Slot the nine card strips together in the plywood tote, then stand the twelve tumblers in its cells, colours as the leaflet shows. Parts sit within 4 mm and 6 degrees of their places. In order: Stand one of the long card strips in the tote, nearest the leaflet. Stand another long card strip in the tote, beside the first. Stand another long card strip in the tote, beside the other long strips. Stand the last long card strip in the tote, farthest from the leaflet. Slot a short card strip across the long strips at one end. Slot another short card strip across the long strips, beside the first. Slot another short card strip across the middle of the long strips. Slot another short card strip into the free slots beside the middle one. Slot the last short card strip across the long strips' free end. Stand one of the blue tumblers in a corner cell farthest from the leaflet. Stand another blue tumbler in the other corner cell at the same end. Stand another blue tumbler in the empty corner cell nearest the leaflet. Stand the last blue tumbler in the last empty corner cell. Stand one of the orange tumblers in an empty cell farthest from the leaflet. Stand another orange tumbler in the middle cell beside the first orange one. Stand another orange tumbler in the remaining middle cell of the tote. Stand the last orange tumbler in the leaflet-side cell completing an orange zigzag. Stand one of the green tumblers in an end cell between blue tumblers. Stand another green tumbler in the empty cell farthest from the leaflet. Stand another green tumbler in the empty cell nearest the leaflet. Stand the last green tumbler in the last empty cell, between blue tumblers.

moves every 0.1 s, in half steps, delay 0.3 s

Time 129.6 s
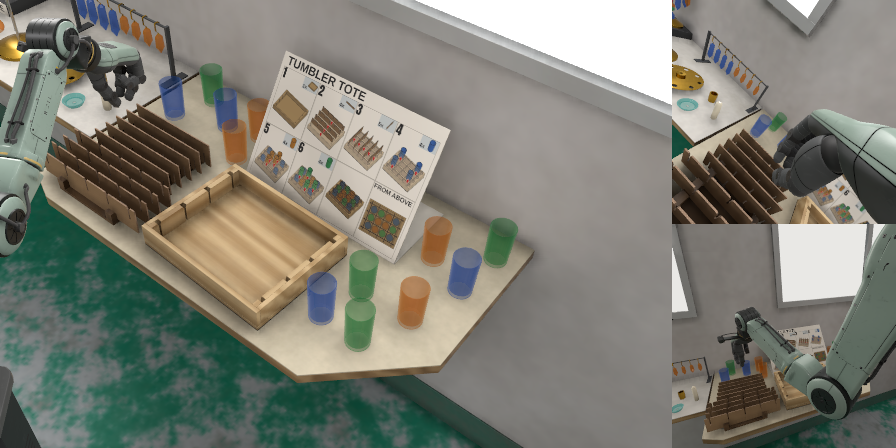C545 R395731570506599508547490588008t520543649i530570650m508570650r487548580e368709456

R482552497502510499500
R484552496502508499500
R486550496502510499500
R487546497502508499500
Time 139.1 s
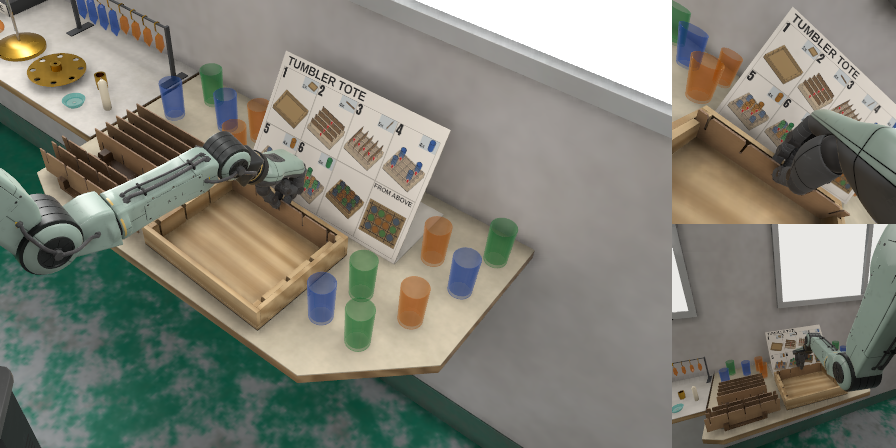C545 R479767537508599507566490575001t520544648i531565650m508565650r486552567e393706451

Rt500494500m500507499r500498506
Rt500496500m500505500r501497508
Rt499500500m500502500r501497508
R498482501r500499506
R494454502r500500504
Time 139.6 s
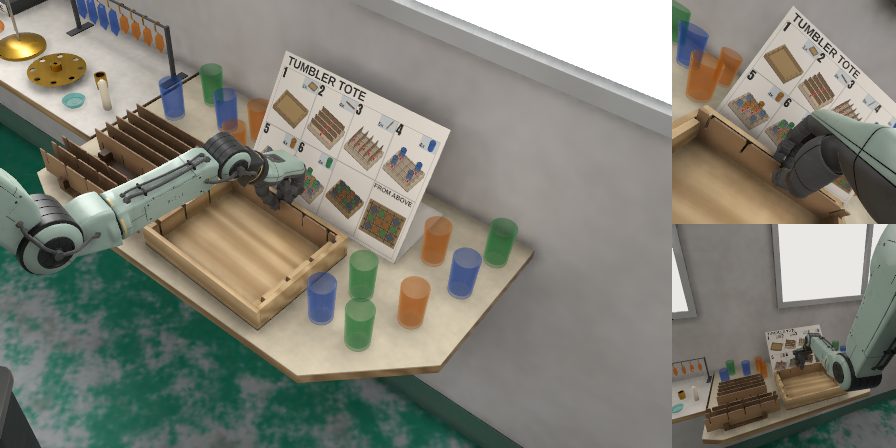C545 R479767537508599507566490575012t520540648i531571650m508571650r486550571e393706451

R473440506
R442444514499498502500r500500501
R419462521497498503500r500500501
R408478526
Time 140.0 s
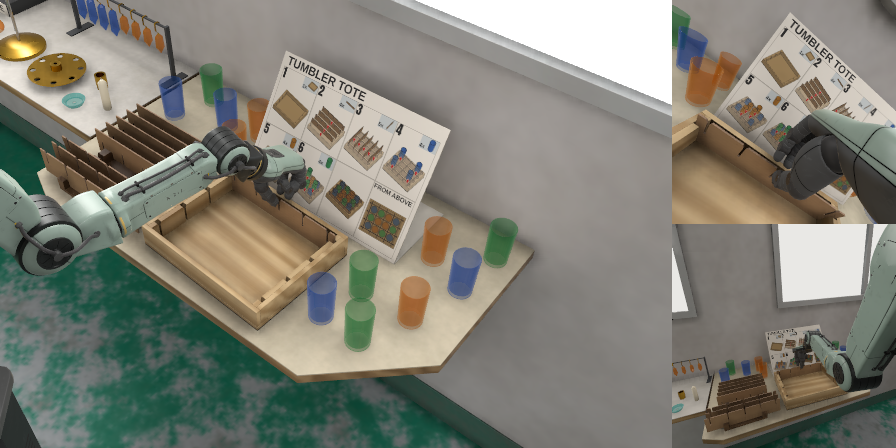C545 R478761537508599507566489574013t519540648i531572650m508572650r487548579e391707450

R404492527497498503500
R403498525
R403500525497498505500
R401502526
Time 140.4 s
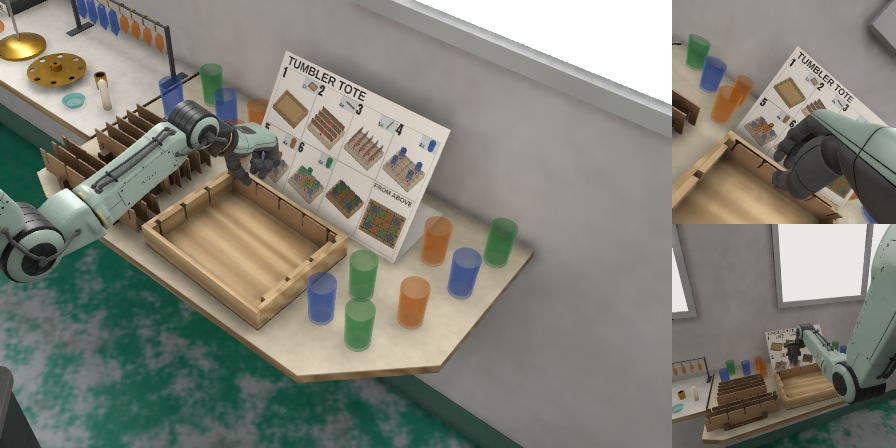C545 R459753542507600506565491575013t519540648i531572650m508572650r487548580e383710448

R403502525499498502500
R403502525497498503500
R404500527497498505500
R404500527
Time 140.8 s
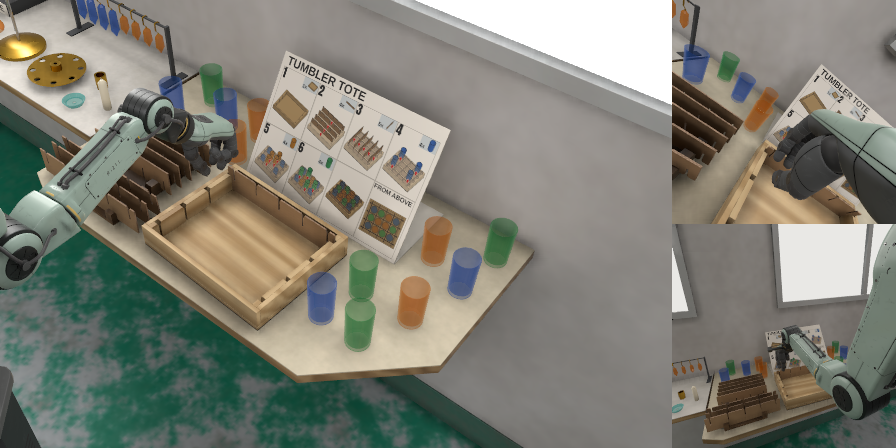C545 R437753548505600504565494576013t519540648i531572650m508572650r487548580e375711446

R405500525497498503500
R405500525
R403502525499498504500
R403508525497498505500
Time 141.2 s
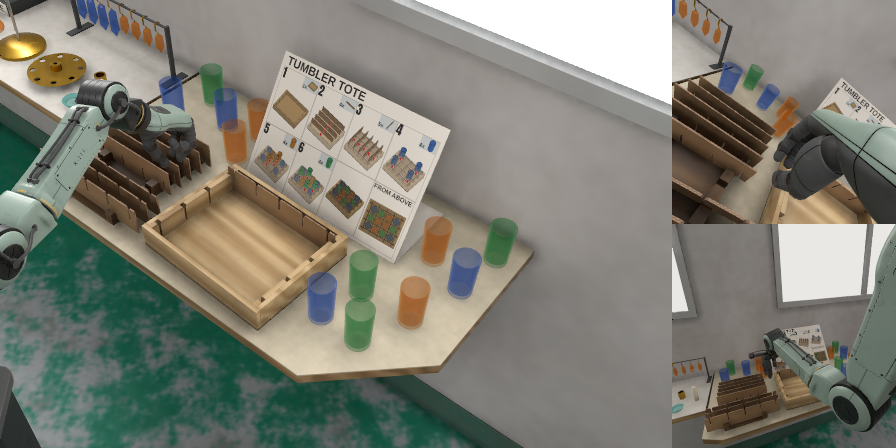C545 R416753554504600502564496577013t519540648i531572650m508572650r487548580e370712446

R411518525
R425530521499500502500
R446536515
R473536506
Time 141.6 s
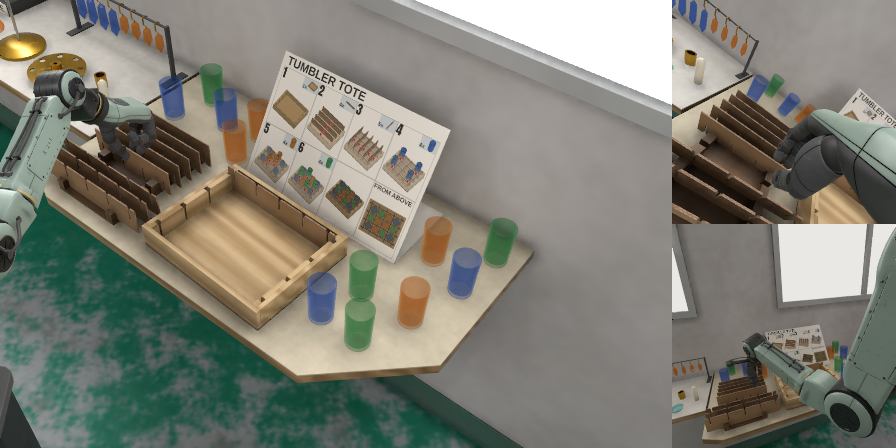C545 R394754559502600500563498577013t519540648i531572650m508572650r487548580e366711449

R492526500501498502500
hold
R500502500501500502500
R500500500
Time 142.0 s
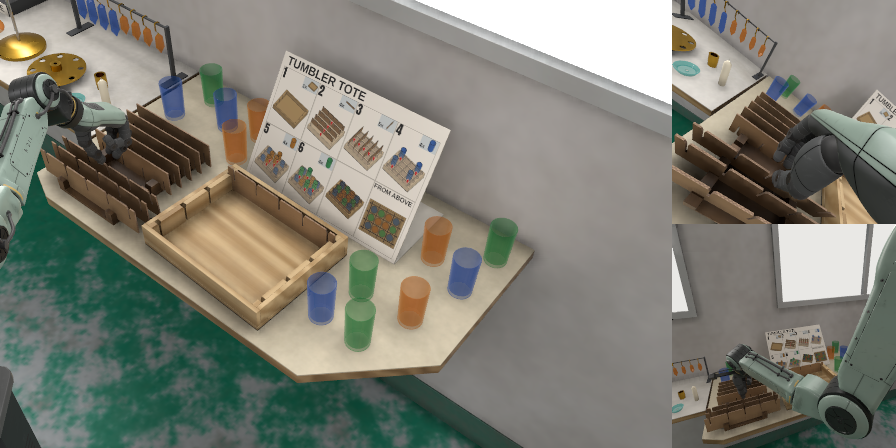C545 R384762562501600500563499577013t519540648i531572650m508572650r487548580e365711450

hold
hold
R500514500
R499526498
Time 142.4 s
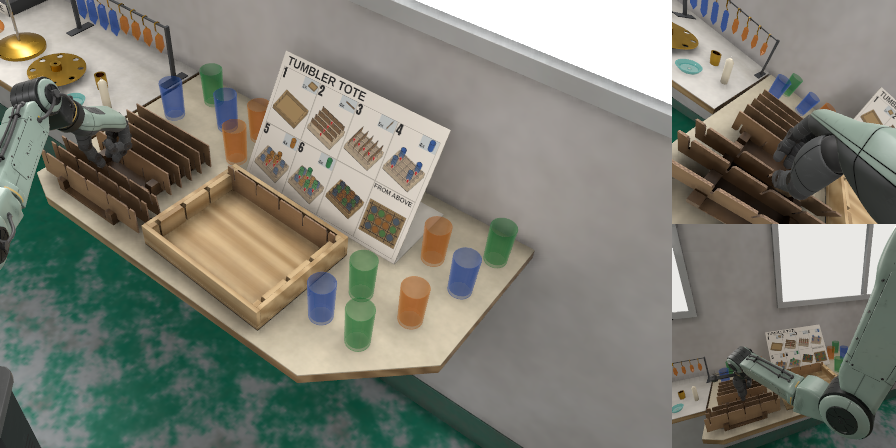C545 R384763562500600500563500578013t519540648i531572650m508572650r487548580e365711450

R499528498
R500522500500498500500
R500512500
hold
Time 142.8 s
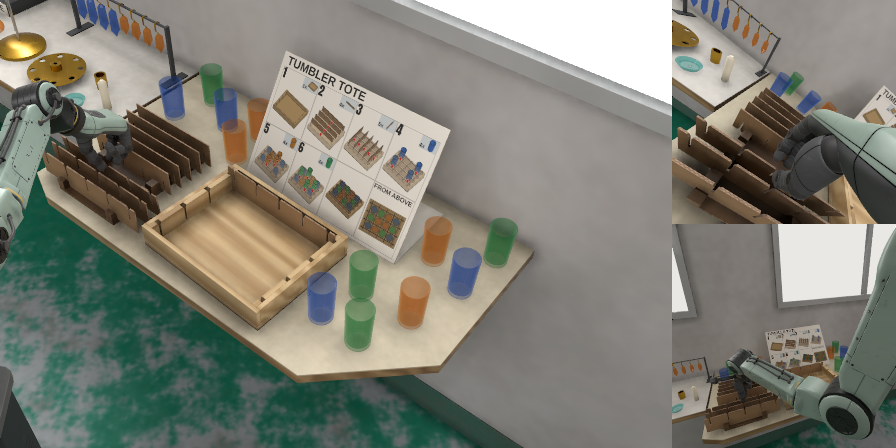C545 R384766562500600500563500578013t519540648i531572650m508572650r487548580e365711449

R500500500
hold
Ri500497500m500498500
Rt500504501i500494500m500495500
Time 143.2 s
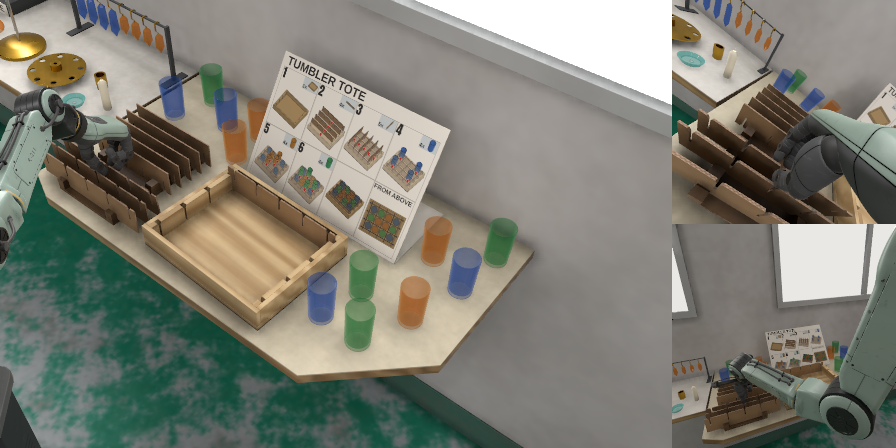C545 R384769562500600500562500578013t519540648i531572650m508572650r487548580e365711449

Ri500494500m500495500
Rt500505500i500493500m500495500
Rt500506500m500495500
Rt500506500m500495500
Rt501505498i499496498m500499499r500500499
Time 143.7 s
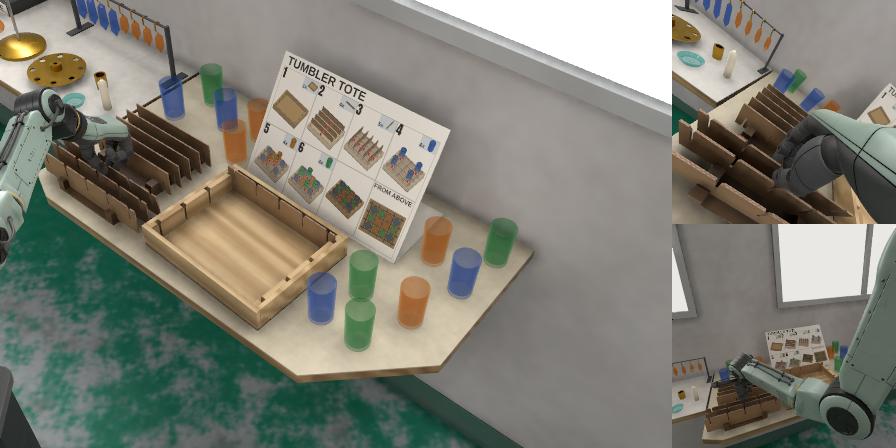C545 R384769562500600500562500578005t519543649i531567650m508568650r487548580e365711449

Rt501509496i498494497m500498497r500500497
R500500500t502513495i498492497m499496497r500500496
R500486500r500500496
R500468500i498492497m499495498r500500497
